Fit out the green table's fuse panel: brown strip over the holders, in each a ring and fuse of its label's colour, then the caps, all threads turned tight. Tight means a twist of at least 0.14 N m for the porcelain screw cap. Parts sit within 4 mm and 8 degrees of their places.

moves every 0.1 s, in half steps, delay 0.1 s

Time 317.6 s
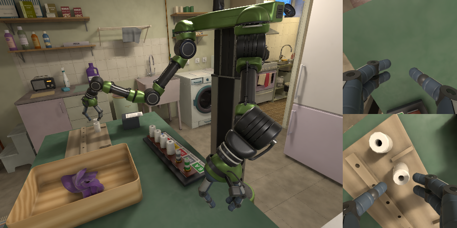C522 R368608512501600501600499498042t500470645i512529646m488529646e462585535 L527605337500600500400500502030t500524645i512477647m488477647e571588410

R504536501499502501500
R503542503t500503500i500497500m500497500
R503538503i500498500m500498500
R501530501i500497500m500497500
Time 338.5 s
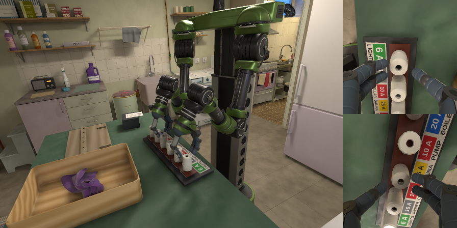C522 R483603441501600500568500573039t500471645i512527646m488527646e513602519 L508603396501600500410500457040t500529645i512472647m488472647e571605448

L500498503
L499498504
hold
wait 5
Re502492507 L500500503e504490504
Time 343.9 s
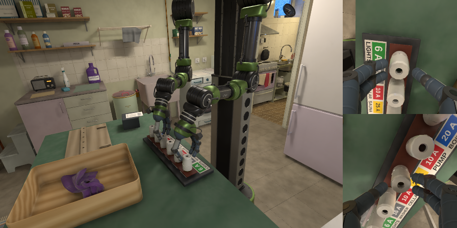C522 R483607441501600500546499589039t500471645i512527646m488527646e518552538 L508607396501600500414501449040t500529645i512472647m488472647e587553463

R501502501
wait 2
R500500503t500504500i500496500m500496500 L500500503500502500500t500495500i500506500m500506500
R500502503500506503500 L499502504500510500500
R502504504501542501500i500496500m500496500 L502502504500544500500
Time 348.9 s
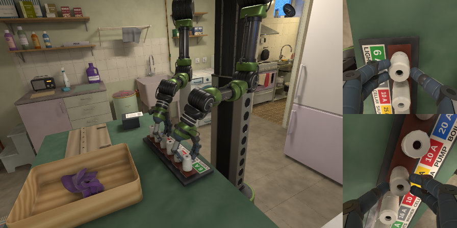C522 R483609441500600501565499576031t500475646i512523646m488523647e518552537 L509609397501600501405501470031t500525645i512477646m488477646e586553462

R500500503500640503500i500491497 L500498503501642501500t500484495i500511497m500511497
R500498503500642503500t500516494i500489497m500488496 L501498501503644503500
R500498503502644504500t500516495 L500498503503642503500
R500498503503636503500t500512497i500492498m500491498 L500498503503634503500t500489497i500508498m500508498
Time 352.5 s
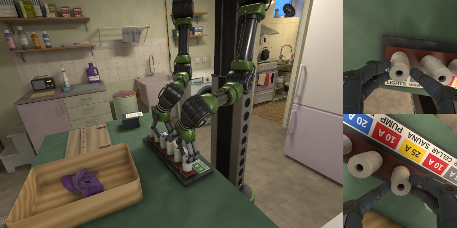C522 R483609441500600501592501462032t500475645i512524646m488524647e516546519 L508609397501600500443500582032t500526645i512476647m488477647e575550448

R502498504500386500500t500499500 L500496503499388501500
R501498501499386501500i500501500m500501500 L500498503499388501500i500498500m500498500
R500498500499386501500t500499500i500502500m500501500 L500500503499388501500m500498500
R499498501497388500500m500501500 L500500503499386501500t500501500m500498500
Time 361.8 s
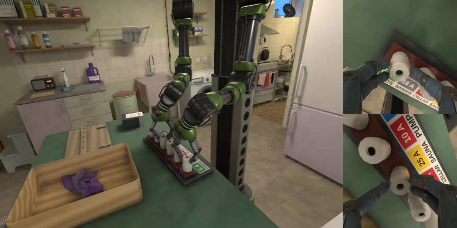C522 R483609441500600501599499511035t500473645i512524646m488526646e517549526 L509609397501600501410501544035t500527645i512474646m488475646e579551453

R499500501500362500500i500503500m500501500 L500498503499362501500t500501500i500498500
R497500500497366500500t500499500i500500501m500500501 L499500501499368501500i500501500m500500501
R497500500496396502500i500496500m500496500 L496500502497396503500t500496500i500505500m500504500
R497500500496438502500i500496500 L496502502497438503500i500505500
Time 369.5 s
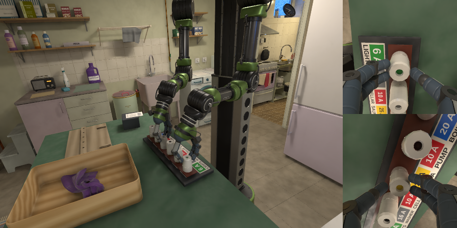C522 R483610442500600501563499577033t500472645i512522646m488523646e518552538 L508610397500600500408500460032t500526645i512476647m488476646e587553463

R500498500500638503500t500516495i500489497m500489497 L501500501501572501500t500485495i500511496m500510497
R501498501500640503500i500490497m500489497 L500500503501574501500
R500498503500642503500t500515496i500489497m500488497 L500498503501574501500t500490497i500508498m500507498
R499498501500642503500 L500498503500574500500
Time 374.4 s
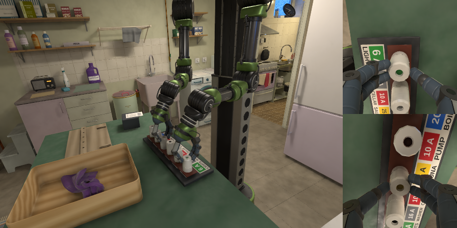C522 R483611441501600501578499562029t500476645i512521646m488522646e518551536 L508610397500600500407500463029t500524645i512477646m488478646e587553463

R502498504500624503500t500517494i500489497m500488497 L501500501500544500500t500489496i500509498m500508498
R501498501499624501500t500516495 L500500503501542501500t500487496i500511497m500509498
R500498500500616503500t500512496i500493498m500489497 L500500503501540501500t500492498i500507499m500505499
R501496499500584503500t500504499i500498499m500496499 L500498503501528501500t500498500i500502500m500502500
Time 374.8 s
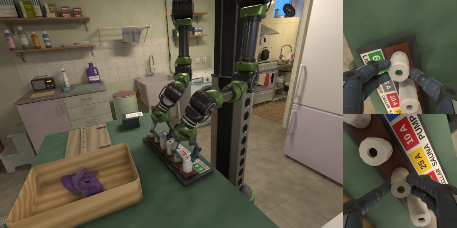C522 R483611442501600500600499497026t500478644i512518645m488524647e517549527 L508610397500600500401500488028t500523645i512477646m488478646e586553461

R498494493500540503500t500498500i500503500m500500499 L500496503500514500500t500501500i500499500m500499500
R498492490500480500500t500496501i500506501m500500499 L500496500500492500500t500502500i500498500m500498500
R498492490500430500500t500496500i500507500m500501499 L500496500500474500500t500503500i500497500m500496500
R500494494500396500500i500504500m500501500 L501496501500462500500
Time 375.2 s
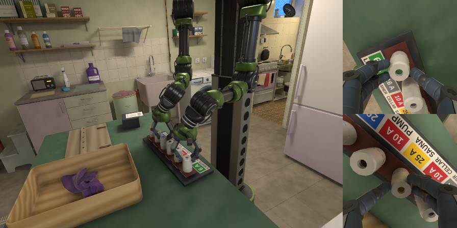C522 R483610442500600501598500480032t500475645i512522646m488526646e517547522 L508610397500600500400500494032t500525645i512475647m488477646e585553461

R501496501500384500500 L500496503500458500500
R502496504500380500500 L502496504500458500500t500501500i500499500
R500498506499380499500 L502496504499458501500t500501500i500499500m500499500
R500500503497380500500i500502500 L500498503499456501500t500502500i500499500m500499500
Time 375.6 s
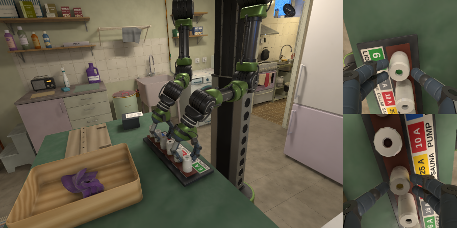C522 R483610441500600502589499545035t500473644i512524645m488527646e518550531 L508610397500600501405500470036t500527645i512474647m488474646e587553462

R499502501497386500500t500498501i500498501m500496500 L499502501499460499500t500496500i500505500m500504500
R499502499497420500500 L499504501500472500500
R497500500499462501500m500496500 Li500505500
R500500503499512501500i500497500m500496500 L501502501500508500500t500499500i500502500m500501500
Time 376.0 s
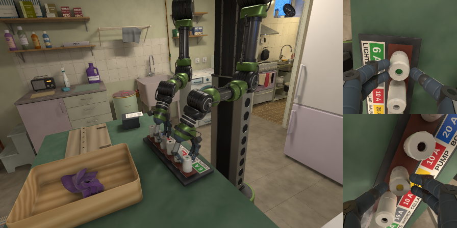C522 R483610441500600501549499587035t500471645i512523646m488524646e518552538 L508610397500600501413500451031t500525645i512476647m488476646e587553463

R502500504499548501500t500504499m500498499 L503500503500526500500t500494498i500506498m500504499
R503500503500572500500t500510497i500494498m500494498 L503500503500538500500t500488496i500510497m500509498
R501500501500582500500t500516495i500491497m500490497 L501500501500542500500i500511496m500509497
R500498500499584501500i500491497m500489497 L501500501500542500500t500490496i500509497m500506498
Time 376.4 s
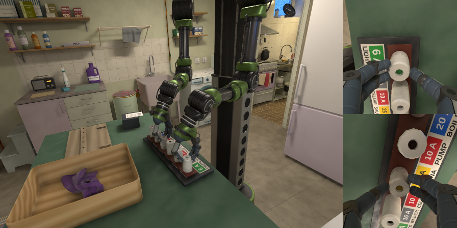C522 R483611441500600501570499572030t500474644i512520646m488522646e518552538 L508610397500600501407500463029t500524645i512477646m488479646e587553463

R500498503499584501500t500514496i500490497m500489497 L501500501500542500500t500490497
R501498501499584501500m500488497 L501498501499542501500t500489496i500510497m500507498
R501498499499580501500i500493498m500486496 L501498501500540500500t500491498i500508498m500505499
R501498496499558501500 L499498501500530500500
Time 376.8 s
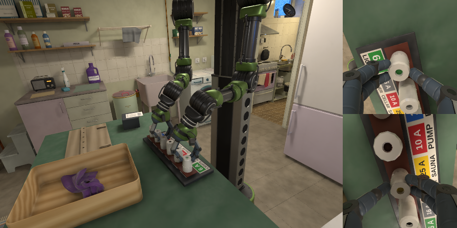C522 R483611442500600500595500531026t500477644i512516645m488524646e518551533 L508610397500600500401500487028t500523644i512477646m488478646e586553462

Ri500497499m500484495 Lt500490497i500510497m500507498
R501496490500514500500 Lt500488496i500512496m500508497
Rm500482495 Lt500487495i500513496m500510497
hold
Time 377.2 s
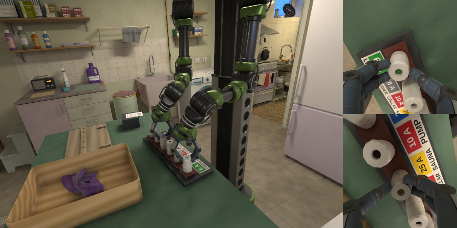C522 R483611443500600501599500513024t500478644i512514644m488525646e518550529 L508610397501600500400501497028t500523644i512477646m488478646e585553460

Lt500487496m500509497
R501496487497508500500 L501498501501516501500
R502496489497520500500 L501500501501544501500
R501496487499526501500 L503500500501568501500
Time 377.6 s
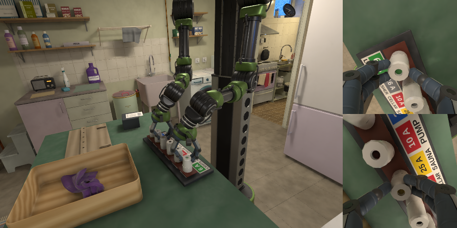C522 R483611443500600502599500510024t500478644i512514644m488525646e518550528 L508610397500600500400500501028t500523644i512477646m488479646e585553460

R501496487i500500501m500481494 L501500501500584500500
Ri500497499m500486497 L500498500500572500500
L500498497501546501500
Rt500512496i500496498m500483496 Li500515496m500507498
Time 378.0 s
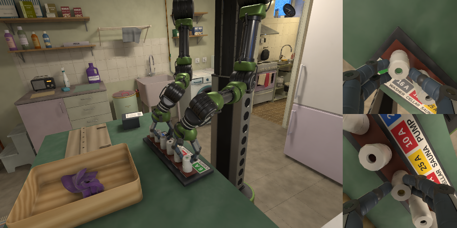C522 R483611443500600502600500501023t500479644i512513644m488525647e517549526 L509611398501600500409501542027t500522644i512475646m488480645e581552455

hold
hold
L498498496499502501500
hold
R500496486496502502500
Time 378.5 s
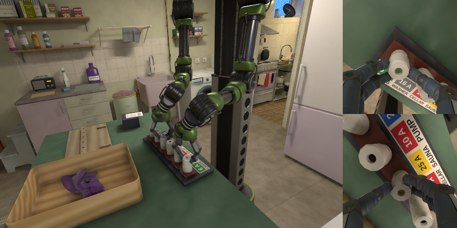C522 R483611443500600502600500501023t500479644i512513644m488526647e517549526 L509611398500600501412500547027t500522644i512475646m488480645e580552454

Rt500511497m500484496
hold
R500496486497502500500 L497498494500504500500t500486495i500518495m500509498
Rt500510497i500496499 L497498494500518500500t500484494i500519494m500510497
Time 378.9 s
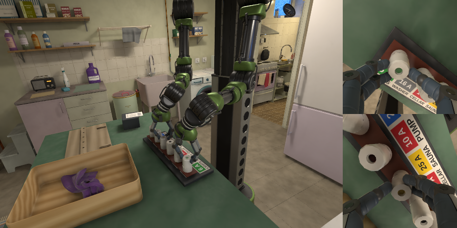C522 R483611443499600502600501500023t500479644i512513644m488526647e517549526 L509611398500600500412500547027t500522644i512475646m488480645e580552454

Ri500497499 L497498494500532500500i500520494
Rt500509497m500484496 L497498494500530500500t500483494
Ri500498499
Rt500508498m500485497 L497498494499508501500
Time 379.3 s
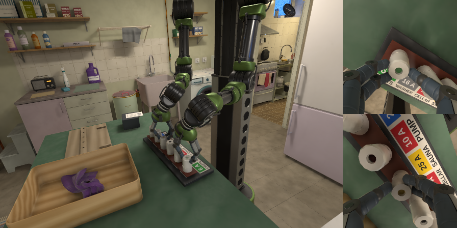C522 R483611443500600502600500500023t500479644i512513645m488526647e517549526 L509610398501600501418500558026t500522644i512475646m488481645e579551452

hold
Rm500486497
Rt500507498i500499499
Rt500504499i500499500m500493499 L496498493t500492497i500511497m500505498
Rt500500499i500499500m500499500 Lt500501500i500501500m500501500
R500494486497476500500t500498500i500502500m500501500 L496496493500478500500t500502500i500499500m500498500
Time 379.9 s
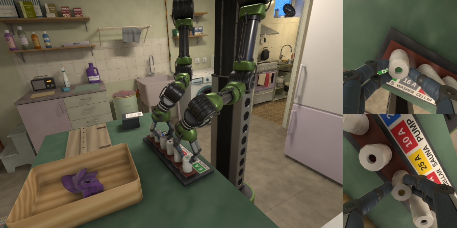C522 R483611443499600502600501500023t500479644i512513645m488526647e517549526 L509610398500600501420500559026t500522644i512475647m488481645e579551452

R501494484499432499500t500497500i500503500m500502500 L496494493500434500500t500503500i500498500m500497500
R501484487499416499500t500496500i500505500m500503500 L494486495499416501500t500503500i500497500m500497500
R501470490497436500500i500504500m500504500 L496470499499436501500
R499460501497464500500t500497500i500502499m500501500 L495462509499464501500t500501500i500499500m500500499
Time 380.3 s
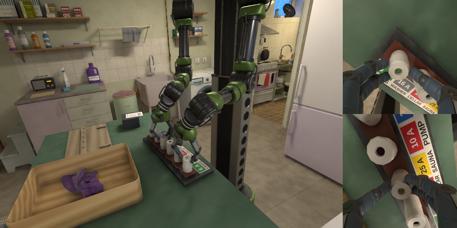C522 R482610442500600502596499527030t500476644i512517646m488529647e518550530 L508610397501600501407501536033t500525644i512472647m488476646e581552455

R492462514497476500500t500499500 L492466520499476501500m500502499
R487472529500474500500i500505500m500498499 L490480529500470500500t500501501i500501500m500498500
R483480536500466500500t500499501i500507501 L484486535500462500500t500502501m500496501
R481484537500458500500t500498501 L481490535500456500500t500502501
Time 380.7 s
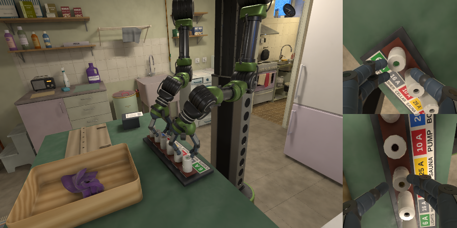C522 R482605443500600501589500545034t500473644i512520645m488530647e518551535 L507605399500600501401500516035t500526644i512471647m488477646e584553459

R479490540500456500500i500505501m500499500 L480492539499454499500
R479492538500454500500i500503501 L480496536500452500500t500501500
R480496536500454500500 L481498535500452500500t500501500m500499500
R481502535500460500500 L483502533499454501500
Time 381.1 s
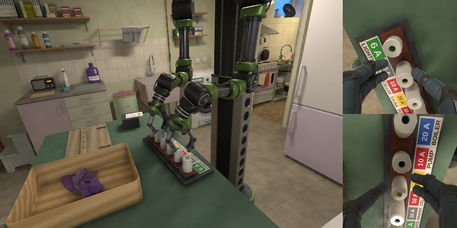C522 R478602450500600501575500566038t500472645i512527646m488528647e519552542 L503603405501600501401501490038t500528645i512472647m488473646e586553463

R483512533499468499500 L483504533499460501500
R485524527499480499500 L487514529499472501500
R492534517500488500500 L492526520500484500500
R497532509 L496530510
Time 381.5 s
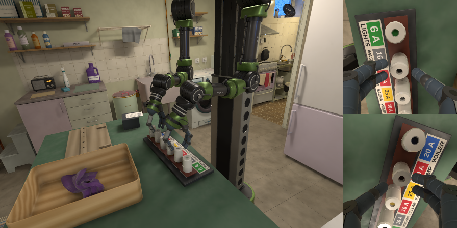C522 R475604455500600501560500580039t500472645i512527646m488528647e520553548 L500604410500600500406500466039t500528645i512472647m488472646e588553465

L499520504
R501508501
hold
hold
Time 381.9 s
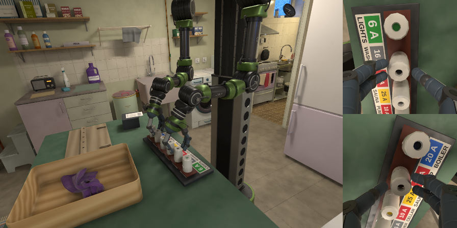C522 R474608456500600501558499581039t500472645i512527646m488528647e520553548 L500608411500600501407500463039t500528645i512472647m488472646e588553465

hold
R503500503497502500500t500504500i500495500m500495500 L501500501t500495500i500506500m500505500
R503500503497508500500 L501502501499508499500
R503500503499542499500t500504500m500495500 L501502501499544499500
R503500503499582499500t500501500i500499500m500499500 L503500503500584500500t500499500i500502500m500501500
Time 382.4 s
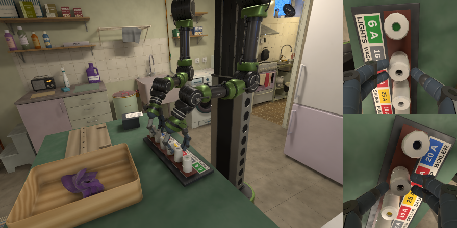C522 R474609456500600500560500580033t500474645i512525647m488525647e521553549 L500609411500600500407500464033t500525645i512475647m488475646e588553465

R503500503500616500500t500505499i500497499m500496499 L504500501500616500500t500493498i500506498m500504499
R501500501500634500500t500511497i500493498m500492498 L501500501501632501500t500487495i500510496m500509497
R501498501501640501500t500516494i500489496m500488496 L501498501501640501500t500484494i500512496m500511497
R501498501501642501500i500490497 L501498501501642501500
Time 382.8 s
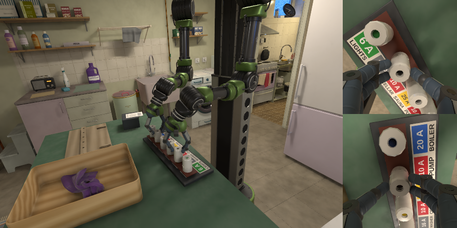C522 R475609456501600500593499536030t500475645i512522646m488522646e519553544 L500609412501600499402501520029t500524645i512478646m488478646e585553462

R501498501501642501500t500516495i500489497m500488496 L501498501501642501500t500485495i500512497m500511497
R501498501500640500500t500513496i500491498m500490497 L500496503503640500500t500487496i500510497m500509497
R500496503501604501500t500505499i500496499m500496499 L500496503503606500500t500495499i500504499m500504499
R499494501t500499500i500501500m500501500 L500494503503558500500t500501500i500499500m500499500
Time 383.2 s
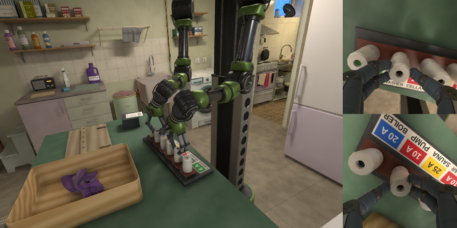C522 R475609456501600499590499456028t500476644i512521646m488522646e516550531 L500609412500600499448501585028t500523645i512478646m488478646e575551453

R500494500501486501500t500498500i500502500m500502500 L501494501501486499500t500502500i500498500m500498500
R501494501500424500500t500497500i500503500m500503500 L501492501499424499500t500503500i500497500m500497500
R501494501499382499500 L501494501499382499500
R502496504499364499500 L500496503499364499500
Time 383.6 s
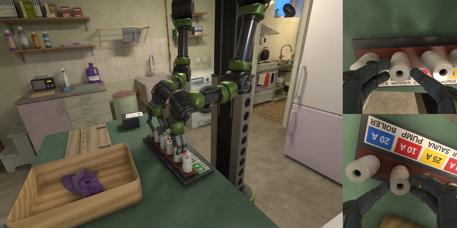C522 R475609456500600500586500449033t500474645i512524646m488524646e515550530 L500609411500600500456500590033t500526645i512476646m488476646e574550452

R500498503499358501500 L500498503499358501500
R500498503497358503500 L500498503499358501500i500499500m500499500
R500500500497362503500i500501500m500501500 L500500500497362503500t500501500i500498500m500498500
R500500500496366502500t500498500m500499500 L500500500497366503500i500500501m500500501
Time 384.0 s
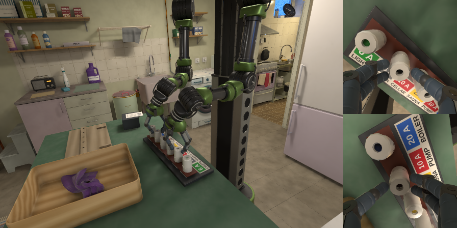C522 R475608456501600501596499527036t500472645i512525646m488526646e519552542 L500608412502600500405502530035t500527645i512475646m488475646e583553461

R499500499496396502500i500496500m500495500 L497500500497396503500t500496500i500504500m500504500
R497500500496438502500 L497500503497438503500
R499502501499500501500 L500502503499500501500i500505500m500505500
R501502501500560500500t500502500i500500499m500499500 L503502503500560500500t500501500i500501500m500501500
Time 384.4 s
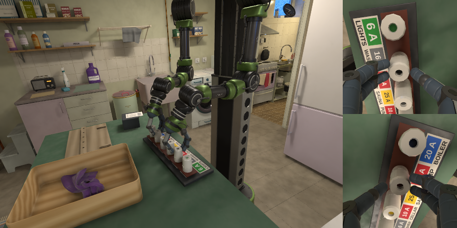C522 R475608456500600500562500579035t500471645i512523646m488523646e521553549 L500608411501600500406500467032t500525645i512476647m488476646e588553465

R501500501501604499500t500508499i500496499m500496499 L504502501501604499500t500495499i500505499m500504499
R501500501500628500500t500514497i500492498m500491497 L501502501501628499500t500488496i500509497m500508497
R500500500501638501500t500515495i500490497m500489496 L500500500501638501500t500485495i500510497m500509497
R500498500501642501500t500515495i500490497m500487496 L501500501501642501500t500484495i500510497m500509498
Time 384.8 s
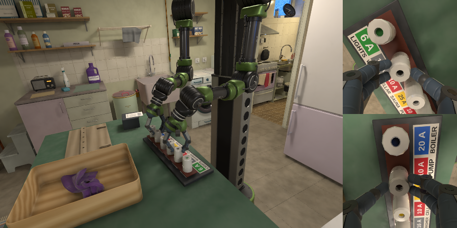C522 R475609456502600500590499544029t500474645i512521645m488521646e520553545 L500609411502600500401502512029t500525645i512478646m488478646e585553462

R500498500501642501500t500514496i500489497 L501498501503642503500
R500498503501642501500 L500498503503642500500
R499496501501620501500t500508498i500494498m500493498 L500498503503622500500t500492498i500506499m500505499
R497496503501578501500t500501500i500499500m500499500 L500496503503578500500t500499500i500501500m500501500
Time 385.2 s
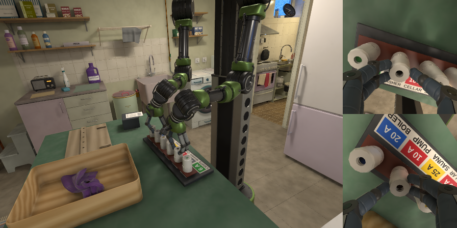C522 R475609456501600499593499464028t500476644i512520645m488521646e516551532 L500609412500600499441501581028t500524644i512478646m488478646e576551454

R499494501501516501500t500499500i500501500m500501500 L500494503501516499500t500502500i500499500m500499500
R500494503500448500500t500497500i500502500m500502500 L501494501500448500500t500503500i500498500m500498500
R501494501500396500500m500502500 L501494501499396499500i500497500m500497500
R502496504499368501500 L503496503500370500500
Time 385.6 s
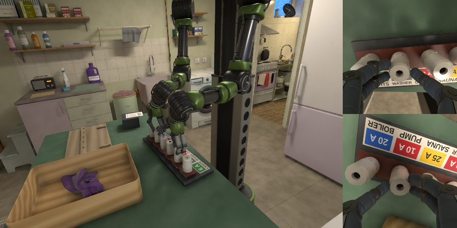C522 R475609456500600500582499443032t500473645i512523646m488523646e515549529 L500609411500600500461500592032t500526645i512477647m488477646e573550452

R502496504499358501500t500500499 L502496504500360500500t500501500
R502498504499358501500t500502500 L500498503499360501500
R499498501499360501500t500501500i500503500m500503500 L499500501499360501500t500499500i500498500m500499500
R499500499496364502500 L499500501497364503500t500500501m500498500
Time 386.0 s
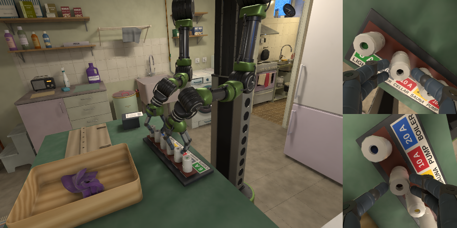C522 R475608456501600501598499518034t500473644i512523646m488524646e519552541 L500608412502600500407501538036t500528645i512475647m488475646e582552460

R499500499496380502500t500498501i500497501m500496500 L497500500497380503500t500497501i500505500m500505500
R499502499496420502500t500502500i500498500m500496499 L499502501497422503500t500496501i500505500m500505500
R499502501497474503500t500507499i500494499m500492499 L499502501499474501500t500495500i500505500
R500502503500538500500t500514496i500490497m500490497 L503502503500538500500t500497499i500501499m500501499
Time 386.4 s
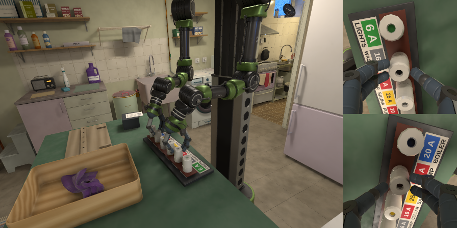C522 R475609456501600500563499577034t500472645i512523646m488523646e520553548 L500609411501600500405501469032t500526646i512476647m488476647e588553465

R503502503500588500500 L503502503500586500500t500492497i500505498m500506498
R501500501500620500500t500510498i500493499m500492498 L503502503500620500500t500486495i500510497m500510497
R501500501500634500500t500510498m500491498 L501500501501634501500t500484494i500510497m500510497
R501500501501640501500t500512497i500492498m500490498 L501500501501642501500t500484494i500511497m500511497
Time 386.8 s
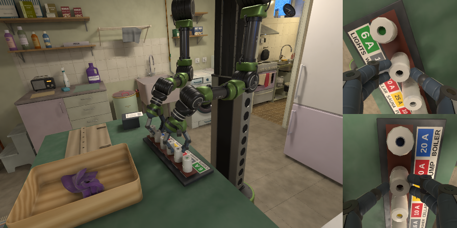C522 R475609456501600500586499551028t500476644i512520645m488521646e520553546 L500609411501600499400501504029t500524645i512478646m488478646e586553463

R501500501501642501500t500513496i500491497m500489497 L501500501503644500500
R501500501501644501500t500514495i500490497m500488496 L501498501503644500500t500485495
R500500503501636501500t500510497i500493498m500491498 L500498503503636500500t500489497i500508498m500508498
R499498501501598501500t500503499i500498499m500497499 L500496503503596500500t500496499i500503499m500503499
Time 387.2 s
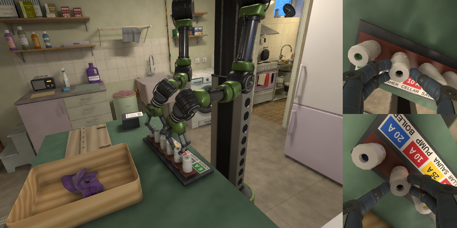C522 R475609456501600499596499472028t500476644i512520646m488521646e517551534 L500609412501600499435502576028t500523645i512478646m488478646e577551455

R499496501503546500500t500499500i500501500m500501500 L500496503503544500500t500501500i500499500m500499500
R500496503503474500500t500498500i500502500m500502500 L501494501501472499500t500502500i500498500m500498500
R501494501500414500500t500497500i500503500m500503500 L501494501500416500500t500503500i500497500m500497500
R503496503500376500500 L501496501500378500500
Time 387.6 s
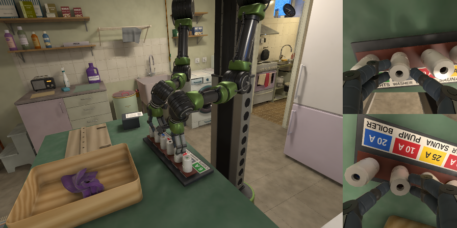C522 R475609456500600499580499439031t500474645i512522646m488523646e515549528 L500609412500600500465501594031t500525645i512477646m488476646e572550451

R502496504499362501500t500498500 L503496503500364500500
R502498504500358503500t500500501i500502500m500502500 L502496504499358501500
R500498503499360501500i500503500m500502500 L500498503499358501500i500499500m500499500
R499500501499362501500t500500501 L499500501497362503500i500499500
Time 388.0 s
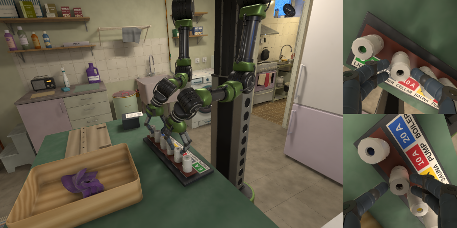C522 R475608456501600500599499510036t500472645i512525646m488525646e518552540 L500609411502600500411502545036t500527645i512475646m488474646e582552459

R497500500496370502500t500499500i500499500m500498500 L497500500497370503500t500499501i500501501m500502501
R499502499496404502500i500496501m500496500 L497500500497404503500t500496501i500504501m500504501
R499500499 L497500500499450504500t500499500m500504500
R501502501499514501500i500496500m500496500 L500502503499514501500t500498500i500502500m500502500
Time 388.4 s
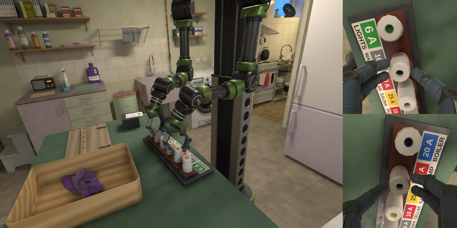C522 R475609456501600500566499575037t500471645i512525646m488525646e520553548 L500609411501600500404501472034t500527646i512475647m488475647e588553465

R502500504500570500500t500503500i500499500m500499500 L503502503500570500500t500495498i500504498m500505498
R503500503500610500500t500508498i500496498m500496499 L503502503501610499500t500488496i500508497m500509497
R500500500500630500500t500514496i500492497m500491497 L501502501503630500500t500484494i500512496m500512496
R500500500501638501500t500517495i500489497m500489497 L501500501501638501500i500510497m500510497
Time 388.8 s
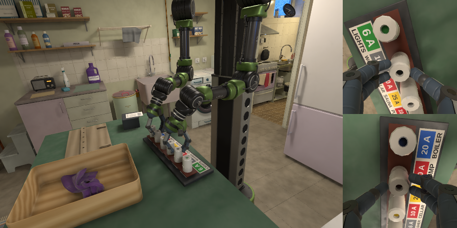C522 R475609456501600500582499557032t500473645i512522646m488522646e520553547 L500609412501600500400501496030t500525645i512478646m488478646e587553463

R500498500501642501500m500489497 L501498501501642501500t500485495i500511497m500511497
R501498501501642501500t500512497i500492498m500490498 L501498501501644501500
R499498501501642501500t500509498i500493498m500492498 L501498501503644500500
R499498501501614501500t500510497m500491497 L500498503503614500500
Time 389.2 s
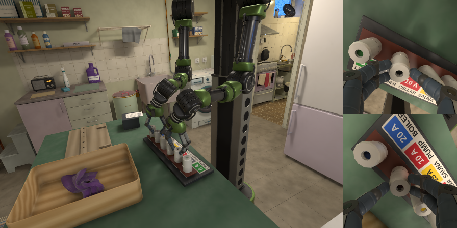C522 R475609456501600499598499480029t500475645i512521646m488522646e517551535 L500609412501600499428502570028t500524644i512478646m488478646e578552456

R499498501501570501500t500509497 L500498503503570500500
Rt500511497i500492498m500490497
Rt500513496i500490497m500489497
Rt500514496i500489497m500488497 L500498503501502499500
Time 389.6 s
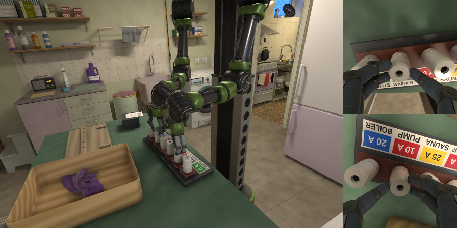C522 R475609456500600500576500434029t500475645i512521646m488522646e514549527 L500609412500600499471501596028t500524644i512478646m488478646e572550451

hold
Rm500487496
Rt500509497i500492497m500491497 Lt500490497i500508498m500508498
R500496503t500503499i500498499m500497499 L500496503t500497499i500502499m500502499
